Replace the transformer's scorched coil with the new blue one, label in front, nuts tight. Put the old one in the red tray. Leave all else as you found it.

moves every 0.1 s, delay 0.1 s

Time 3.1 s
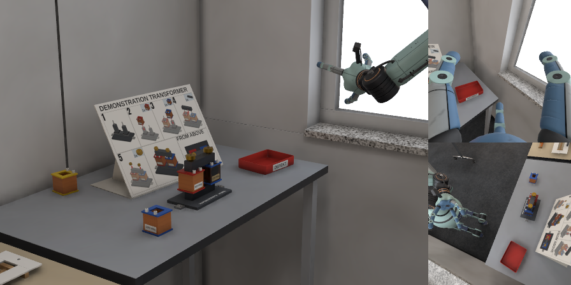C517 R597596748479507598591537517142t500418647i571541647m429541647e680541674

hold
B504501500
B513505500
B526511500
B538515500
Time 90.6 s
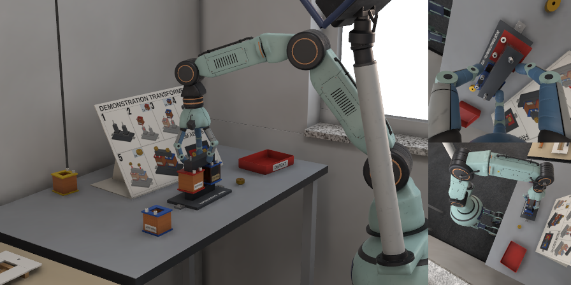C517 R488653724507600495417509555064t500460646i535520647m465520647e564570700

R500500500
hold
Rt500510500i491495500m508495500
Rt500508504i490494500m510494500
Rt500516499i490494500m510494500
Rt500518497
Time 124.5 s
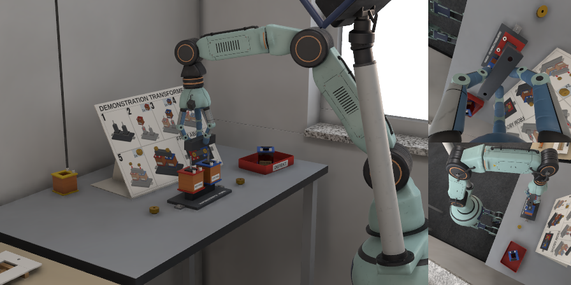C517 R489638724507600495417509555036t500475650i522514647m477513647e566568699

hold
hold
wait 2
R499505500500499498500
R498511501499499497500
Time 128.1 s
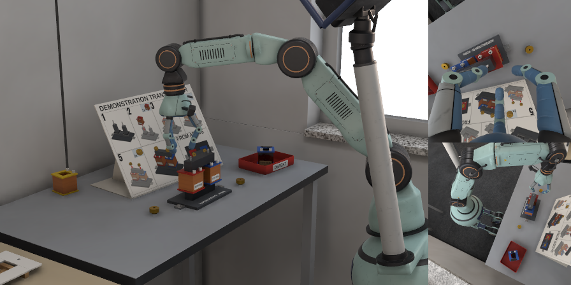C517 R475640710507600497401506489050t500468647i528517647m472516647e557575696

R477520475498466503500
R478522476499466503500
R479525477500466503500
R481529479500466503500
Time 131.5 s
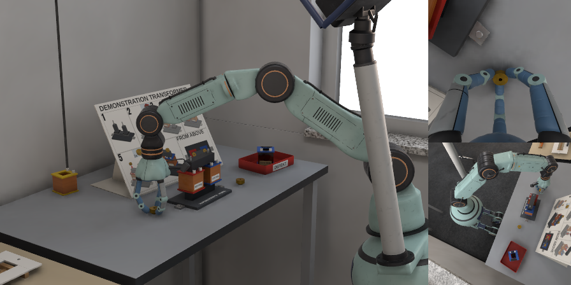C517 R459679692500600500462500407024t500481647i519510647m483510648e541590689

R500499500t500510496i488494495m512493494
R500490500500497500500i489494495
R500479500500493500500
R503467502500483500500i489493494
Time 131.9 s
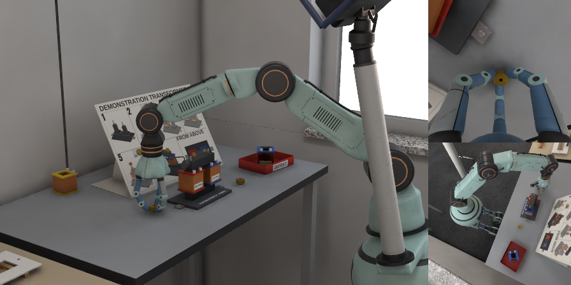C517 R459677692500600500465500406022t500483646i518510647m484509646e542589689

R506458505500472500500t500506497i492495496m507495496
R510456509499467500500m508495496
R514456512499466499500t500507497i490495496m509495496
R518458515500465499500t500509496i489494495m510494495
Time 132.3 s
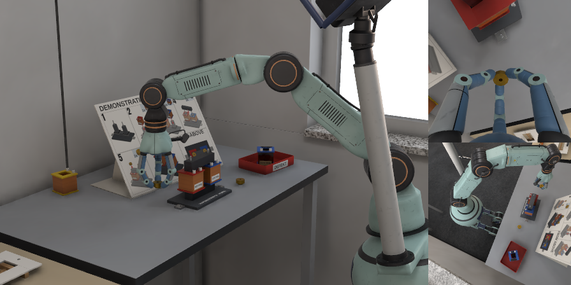C517 R463656696500600499513499401022t500483646i518510646m484509646e549581690

R521460518500465500500
R523464520500465500500
R525465522500465500500
R527470522500466499500
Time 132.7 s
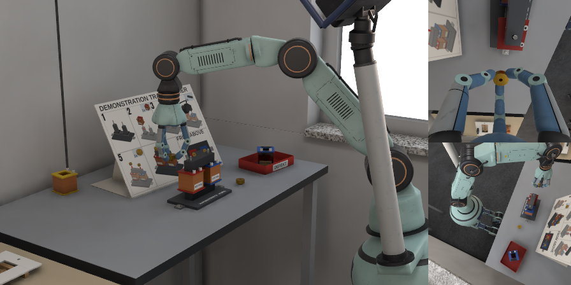C517 R471642704499600500556500417022t500483646i518510646m484509646e556574692

R528474523500467499500
R524485519500473499500
R518497515500480500500
R509507508500488500500
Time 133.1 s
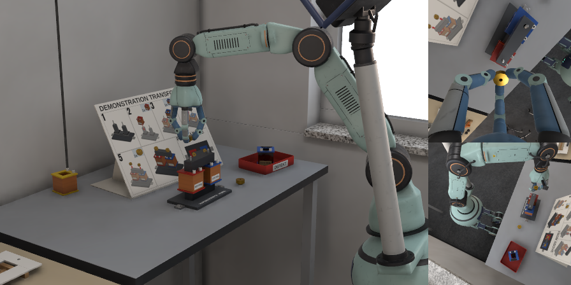C517 R483633713500600499588500452022t500483646i518510646m484509646e568566695

R503511503501494499500t500506498i492495497m507496497
R500510501501497499500i492495496
R500506500500499500500
R500503500
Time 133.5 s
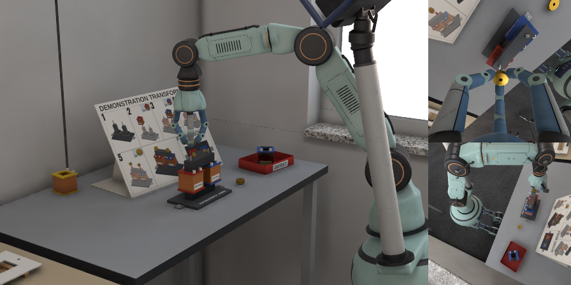C517 R484637714500600500591500458022t500483647i518510646m484510647e568566695

R500502500
hold
hold
hold
R499506499
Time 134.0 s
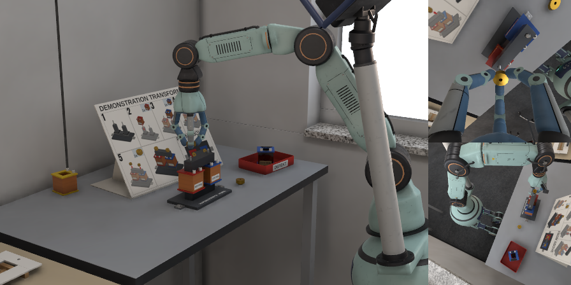C517 R484638714500600500590500457022t500483647i518510646m484510647e568566695

R498513499
R498515499
R500512500
R500509500500500501500
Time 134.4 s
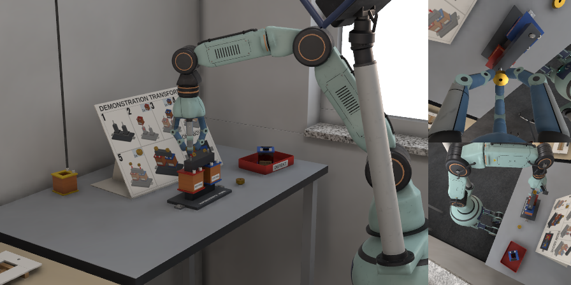C517 R483642714500600500590500457022t500483647i518510646m484510647e567567695

R500507500
R500504500
hold
hold
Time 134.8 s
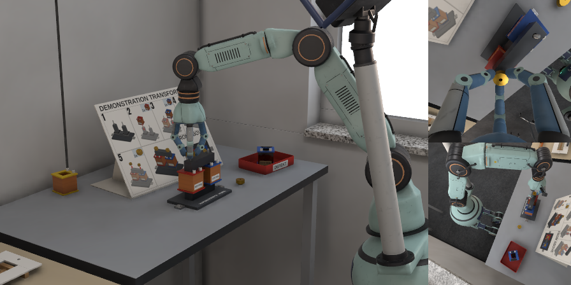C517 R483645714500600500590500457022t500483647i518510646m484510647e567567695

hold
R500501500500502500500
R500502500500505500500
R500502500500507500500
R500502500500511500500
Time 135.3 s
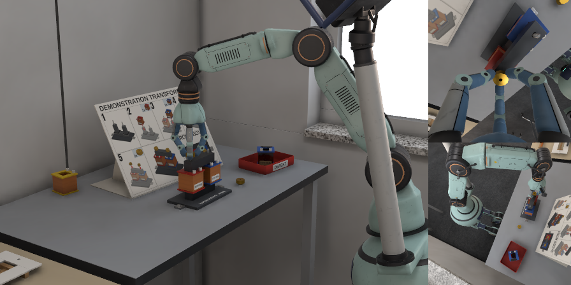C517 R483646714500600500589500454022t500483647i518510646m484510647e567567695

R500502500500520500500
R500501501500530500500
R500501501500542500500i491496496m506495497
R501501501500552500500
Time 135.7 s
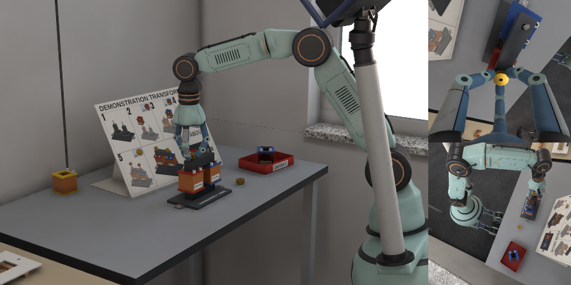C517 R483647714500600500571500430022t500483647i519510646m484510647e567567695

R501501501500556500500t500507497i489496496m507494497
R501501500500558500500t501508496i489495495m508494496
R501500500500558500500t501509496i488494495m510493495
R501501500500558499500
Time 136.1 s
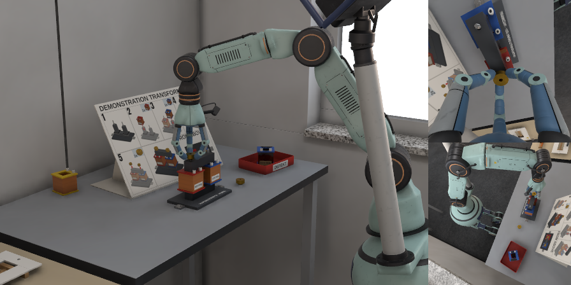C517 R483647715499600500497500400022t500483647i518510646m484509647e567567696

R501501500500558499500m510494495
R501500499500558500500
R501500499500557500500
R501501499500557500500
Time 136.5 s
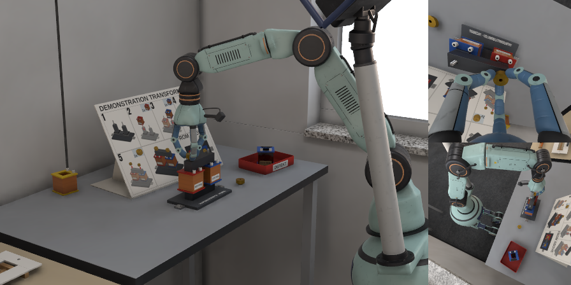C517 R484647715500600500421500438021t500483647i518510646m484509646e567567695

R500501499500558500500
R500500499500558500500
R500500499500558500500
R500501498500558500500
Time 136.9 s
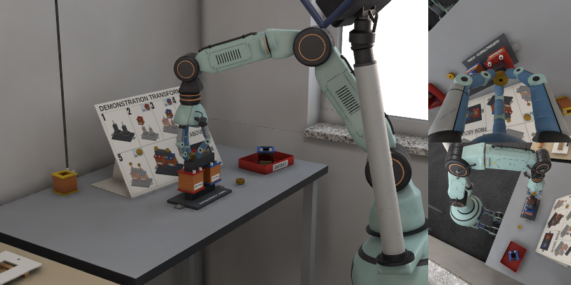C517 R484647714500600500402500521021t500483647i518510646m484509646e567567695

R500501499501558500500
R499500499501558500500
R499500499500558501500
R499501499500558501500
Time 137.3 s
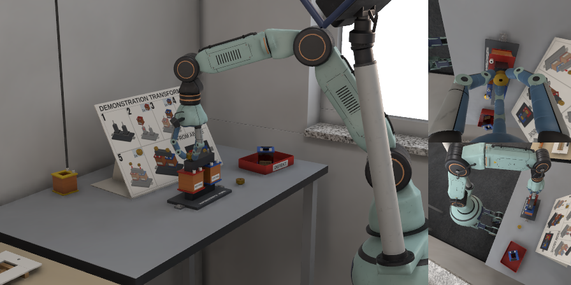C517 R484647714500600500453500588021t500483646i518510646m484509646e567567695

R499501499500558500500
R499500500500557500500
R499500500500557500500
R499501500500557500500
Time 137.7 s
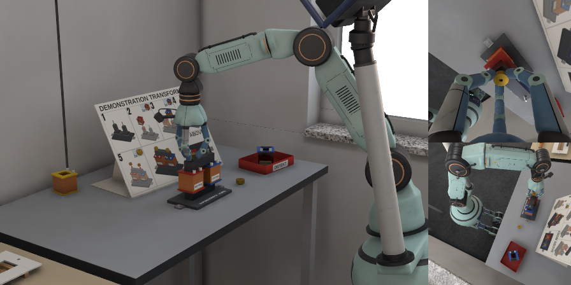C517 R484647714500600500538500593021t500483646i518510646m484509646e567567695

R499501500501558500500
R499500500501556500500
R499500501500546500500m510495495
R499501501500535500500
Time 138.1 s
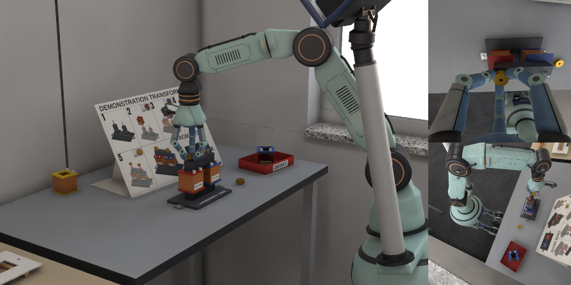C517 R483647714500600500595500532021t500484646i518510646m484509646e567567695

R500501500500519500500
R500500500500506500500
Rt501507497i490495495m508496497
Rt501506497i491496496m506497497
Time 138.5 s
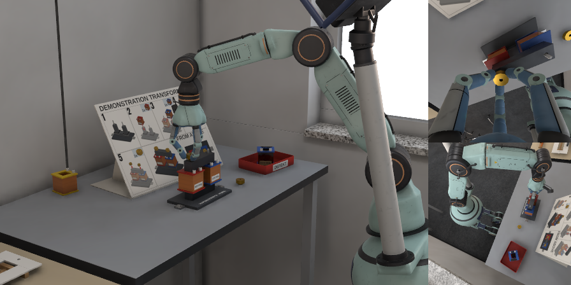C517 R483647714500600500600500499021t500484646i518510646m484509646e567567695

Rt501504498i493497497m504497498
R500501500500498500500t500502499i497499499m502499499
R500501500500494500500t500499500i501500500m499500500
R500500500500483500500t500497500i503501500m498501500
R500500500500471500500t500495500i504502500m496503500
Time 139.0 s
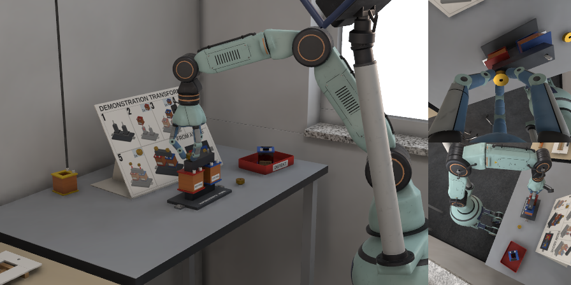C517 R483647714500600500600500504023t500483646i519511647m483510647e566567695

R500500500500457500500t500491500i506503500m494504500
R500500500500447500500t500493500i504502500
R500500500500442500500t500496500i500501500m497501500
R500500500500441500500
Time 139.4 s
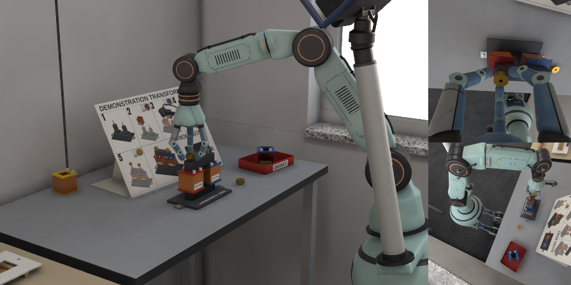C517 R483647714500600500580500560037t500474647i524514647m478513647e567567695

R500500501499442500500i498499500
R501500501499442500500m501500500
R501500500500442500500
R500500500500442500500
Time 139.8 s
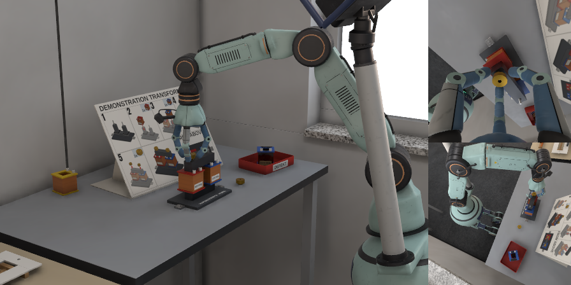C517 R483647714499600500503500600037t500473647i523513647m477513647e567567695

R500500500500441500500
R500500500500442500500
R500499500500441500500
R500500500500441499500
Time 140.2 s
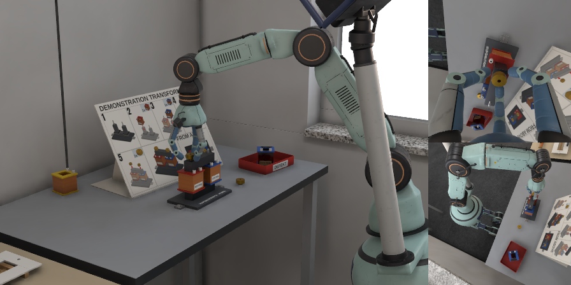C517 R483647714499600500418500557037t500473647i523513647m477513647e567567695

R500500500500441499500
R500500500500441500500
R500500500500441500500
R500500500500442500500
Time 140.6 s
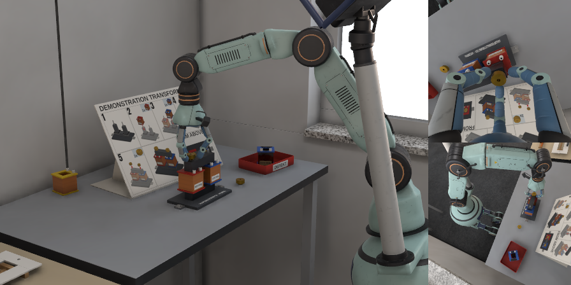C517 R483647714500600500401500483037t500473647i523513647m478513647e567567695

R500500500500442500500
R501500501500442500500
R501500501500442500500
R500499500500442500500
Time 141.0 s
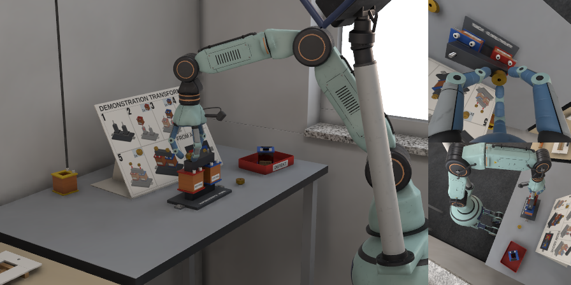C517 R484647714500600500451500413037t500473647i523513647m478513647e567567695

R500499500500441500500
R500500500500441500500
R500500500500442500500
R500500500500443500500
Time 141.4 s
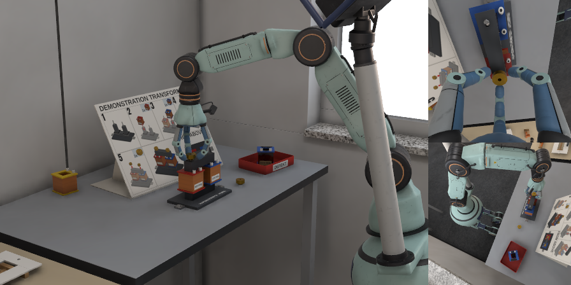C517 R484647714499600500536500407037t500473647i523513647m478513647e567567695

R500500500500453500500
R500500500500465500500
R500500500500481500500
R500500500500493500500
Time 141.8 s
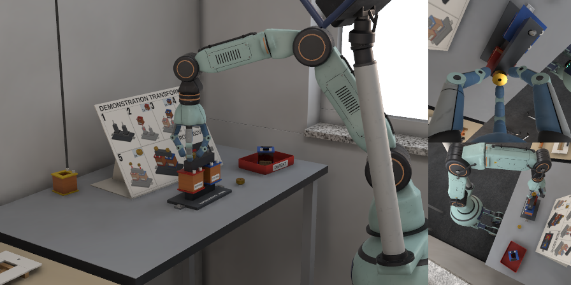C517 R484647714500600500588500453037t500473647i523513647m478513647e567567695

hold
hold
R500500500500501500500t500505500i496498500m504497500
hold
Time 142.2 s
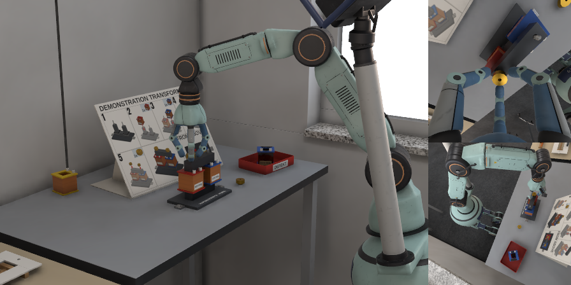C517 R484647714500600500591500459037t500473647i523513647m478513647e567567695

Rt500505500i495497500m504497500
R500500500500503500500t500505500i495497500m505497500
R500500500500514500500t500505500i495497500m505498500
R500500500500527500500t500505500i500500499m505497500
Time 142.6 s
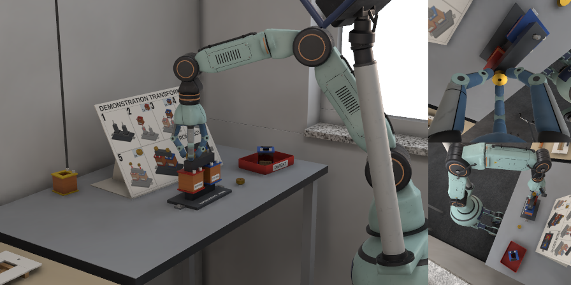C517 R484647714500600500590500457026t500479647i518511647m482510647e567567695

R500500500500542500500t500502499i495498498m504497498
R500501500500553500500t500506497i490495495m507494495
R500501500500559500500t500506496
R500500500500560500500t500507496i490495495m508493495
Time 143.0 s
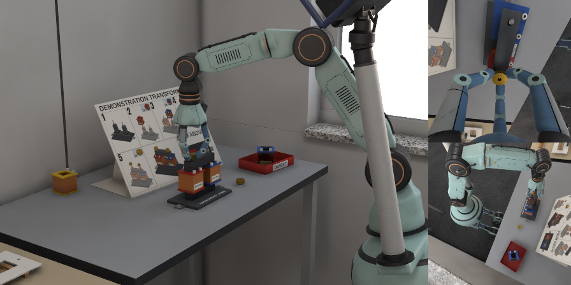C517 R484647714500600500551500414023t500481647i517510647m484510647e567567695

R500500500500560500500t500508496i489494495m509492495
R500500500500558500500
R500500501500558500500
R500500501500558500500
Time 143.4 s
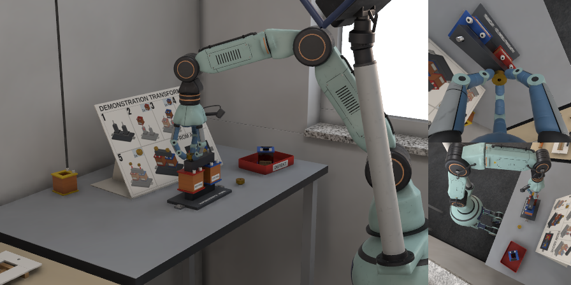C517 R484647714499600500464500407022t500481646i516509646m484510646e567567695

R500500500500559500500m509492495
R500500500500559500500
R501500500500560500500
R501500500500560500500
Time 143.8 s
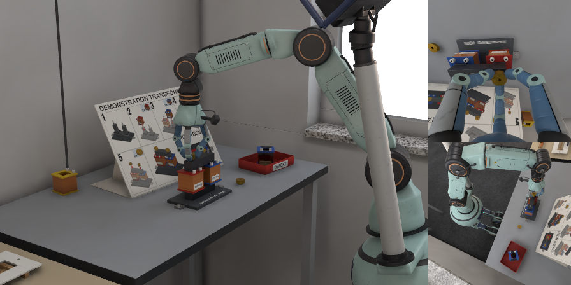C517 R483647714499600500405499469022t500481646i516510646m484509646e567567695

R500500500500560500500
R500500500500559500500
R501500500500558500500
R501500500500558500500
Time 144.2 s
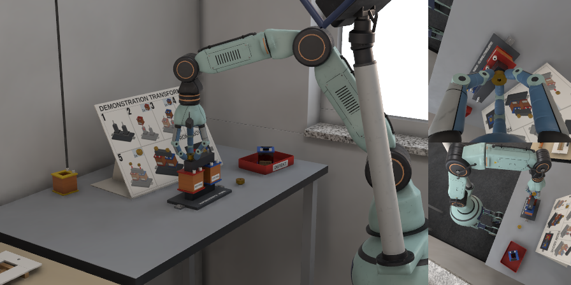C517 R483647714500600500417500556022t500481646i516510646m484509646e567567695

R500500500500559500500
R500500499500559500500
R500500499500559501500i491493496m509491495
R500500499500560501500
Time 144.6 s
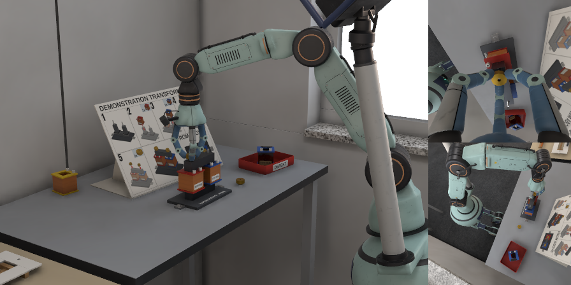C517 R484647714500600500491500600022t500481646i516510646m484509646e567567695

R500500500500559500500
R500500500500559500500
R500500499500558500500
R499500499500557500500
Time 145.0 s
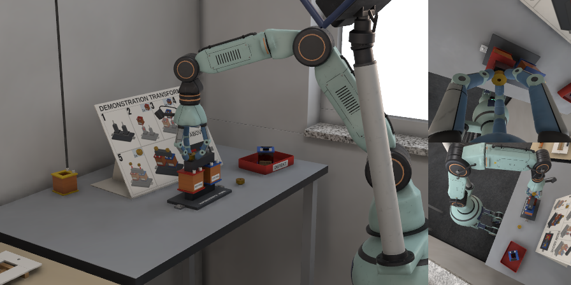C517 R484647714500600500580500560022t500481646i516509646m484509646e567567695

R499500500500547500500
R499500500500536500500
R499500500500520500500
hold
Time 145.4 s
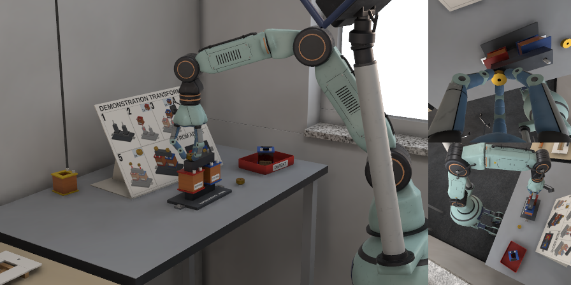C517 R484647714500600500600500505022t500481646i516509647m484509646e567567695

hold
R499500500500497500500t500507497i493495496m506493496
R499500500500493500500t500502499i498498499m502498499
R499500500500483500500t500499500i501500500m499501500
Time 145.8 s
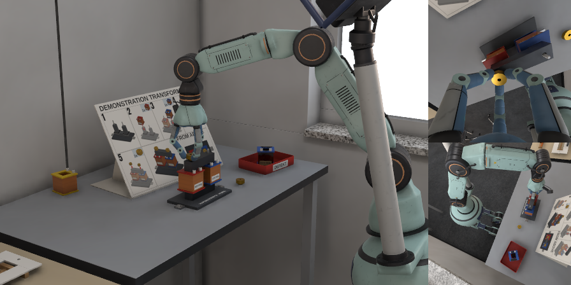C517 R484647714500600500600500500022t500481646i516509647m484509646e567567695

R499500500500470500500t500497500i503501500m498502500
R500500500500456500500t500495500i505502500m496503500
R500500500500447500500t500494500i506502500m494504500
R500500500500443500500t500496500m496502500
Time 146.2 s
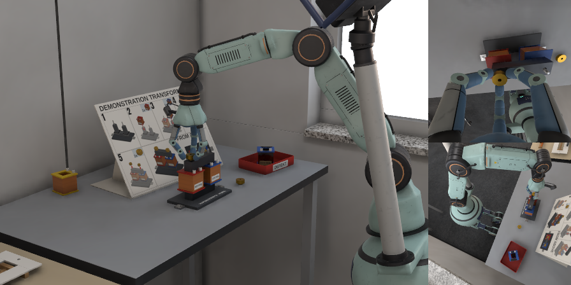C517 R484647714500600500591500542028t500478646i519511647m481511647e567567695

R500500500500441500500i502501500
R500500500500440500500
R500500500499441500500
R500500500499443500500
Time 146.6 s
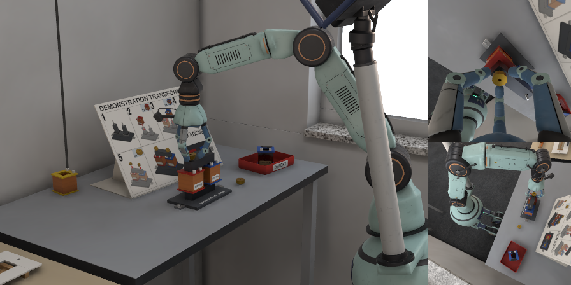C517 R484647714500600500525500597037t500474646i523513647m477513647e567567695

R500500500500442500500
R500500500500441500500
R500500500500441500500
R500500501500441500500
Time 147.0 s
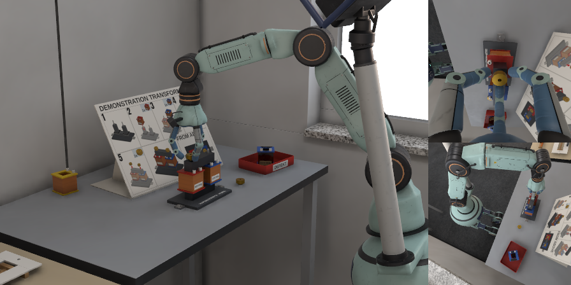C517 R484647714500600500441500581037t500474646i523513647m477513647e567567695

R500500500500442500500
R500500500500442499500
R500500500500441499500
R500500500500441500500
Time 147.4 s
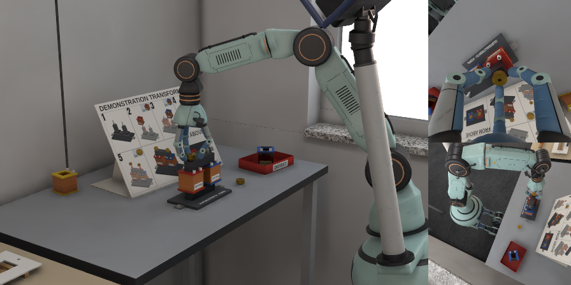C517 R484647714500600500400500505037t500474646i523513647m477513647e567567695

R500500500500442500500
R500500500500442500500
R500501500500442500500
R500500500500441500500
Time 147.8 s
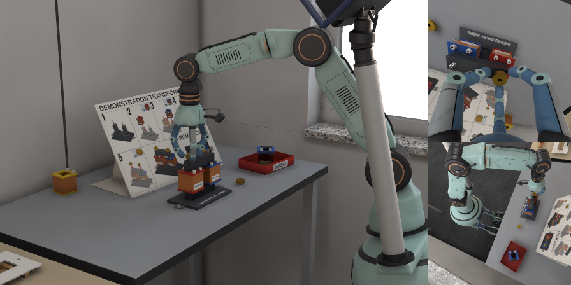C517 R484647714500600500433500426037t500474646i523513647m477513647e567567695

R500500500500442500500
R500500500500442500500
R500500500500442500500
R500500500500442500500
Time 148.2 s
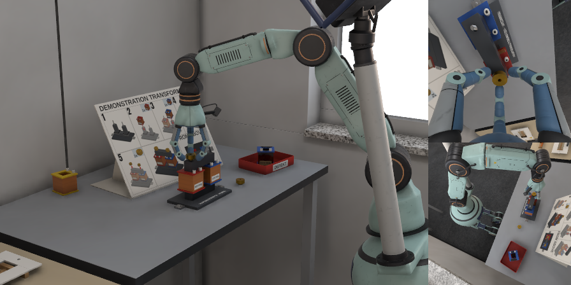C517 R484647714499600500516500401037t500474646i523513647m477513647e567567695

R500500500500443500500
R500500500500453500500
R500500500500465500500
R500500500500481500500
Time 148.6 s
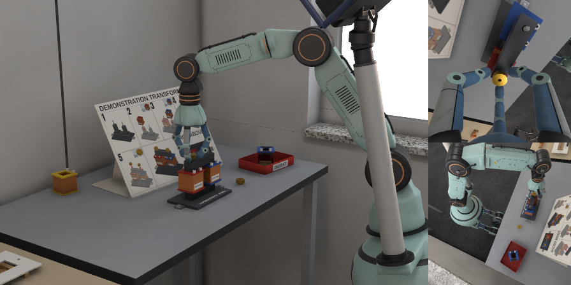C517 R484647714500600500582500443037t500474646i523513647m477513647e567567695

R500500500500494500500
hold
hold
Rt500504500i495497500m504498500
hold
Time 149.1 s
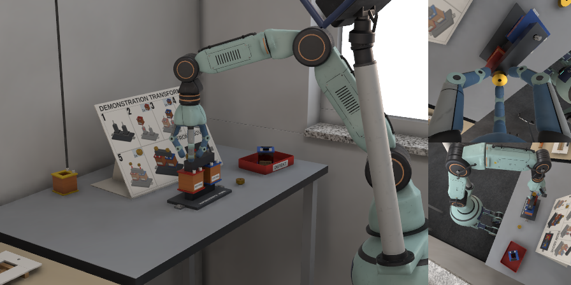C517 R484647714500600500591500459036t500474646i523513647m477513647e567567695

R500500500500501500500t500504500m504498500
R500500500500503500500t500504500i495497500m505498500
R500500500500514500500t500504500i495497500m504498500
R500500500500527500500t500504501i499500500m504497500
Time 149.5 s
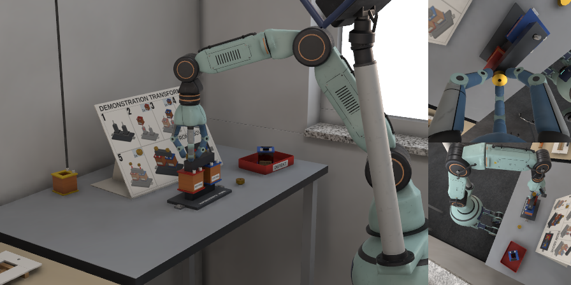C517 R484647714500600500590500457026t500478646i518510647m482511647e567567695

R500500500500542500500t500499500i497499499m501499499
R500500500500554500500t500503498i492497496m506496497
R500500500500558500500t500506496i487495494m509493494
R499500500501559500500t500509496i487494494m511491494
